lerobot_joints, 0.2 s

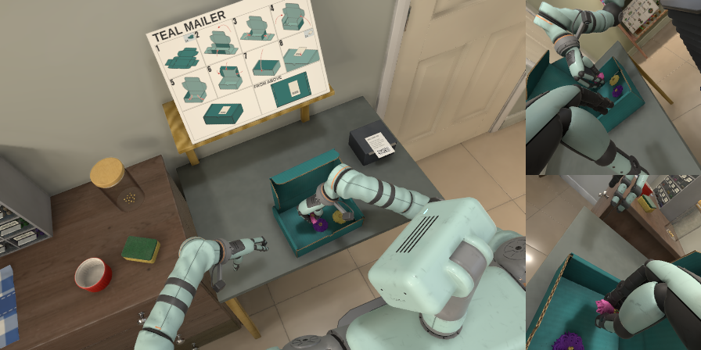R joints 59 14 -35 100 82 -104 27, 472 73 858, -1 -1 -100, 31 95 -1, 1, tips 11 23 104, 18 37 104, 3 37 105. L joints 40 96 -35 119 142 -59 -41, 415 274 898, 2 -8 -100, -21 97 -9, 81, tips 13 10 103, 18 -88 104, 3 -89 106. Torso joints 178. Base. Camera 21 262 1876, 54 -10 -84, -35 -93 -12
{"right_j1.pos": 59.1, "right_j2.pos": 13.5, "right_j3.pos": -34.6, "right_j4.pos": 99.8, "right_j5.pos": 82.3, "right_j6.pos": -104.2, "right_j7.pos": 26.7, "right_grip.pos": 2, "right_thumb_x.pos": 11.0, "right_thumb_y.pos": 22.7, "right_thumb_z.pos": 104.1, "right_index_x.pos": 17.8, "right_index_y.pos": 36.6, "right_index_z.pos": 103.6, "right_middle_x.pos": 3.0, "right_middle_y.pos": 36.8, "right_middle_z.pos": 104.8, "left_j1.pos": 40.5, "left_j2.pos": 96.5, "left_j3.pos": -35.3, "left_j4.pos": 119.1, "left_j5.pos": 142.5, "left_j6.pos": -58.9, "left_j7.pos": -40.5, "left_grip.pos": 100, "left_thumb_x.pos": 12.9, "left_thumb_y.pos": 10.2, "left_thumb_z.pos": 103.4, "left_index_x.pos": 18.0, "left_index_y.pos": -88.5, "left_index_z.pos": 104.5, "left_middle_x.pos": 3.1, "left_middle_y.pos": -89.3, "left_middle_z.pos": 105.5, "t1.pos": 177.7, "forward.pos": 0.0, "left.pos": 0.0, "turn_left.pos": 0.0}

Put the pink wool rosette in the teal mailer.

{"right_j1.pos": 57.7, "right_j2.pos": 12.6, "right_j3.pos": -37.7, "right_j4.pos": 96.0, "right_j5.pos": 77.4, "right_j6.pos": -97.2, "right_j7.pos": 21.6, "right_grip.pos": 0, "right_thumb_x.pos": 14.8, "right_thumb_y.pos": 43.7, "right_thumb_z.pos": 97.4, "right_index_x.pos": 15.4, "right_index_y.pos": 25.8, "right_index_z.pos": 98.0, "right_middle_x.pos": 4.2, "right_middle_y.pos": 30.7, "right_middle_z.pos": 102.0, "left_j1.pos": 40.5, "left_j2.pos": 96.5, "left_j3.pos": -35.2, "left_j4.pos": 119.2, "left_j5.pos": 142.5, "left_j6.pos": -58.9, "left_j7.pos": -40.5, "left_grip.pos": 100, "left_thumb_x.pos": 13.2, "left_thumb_y.pos": 9.6, "left_thumb_z.pos": 103.4, "left_index_x.pos": 18.2, "left_index_y.pos": -88.8, "left_index_z.pos": 104.0, "left_middle_x.pos": 3.2, "left_middle_y.pos": -89.3, "left_middle_z.pos": 105.6, "t1.pos": 177.2, "forward.pos": 0.1, "left.pos": -0.1, "turn_left.pos": 0.0}
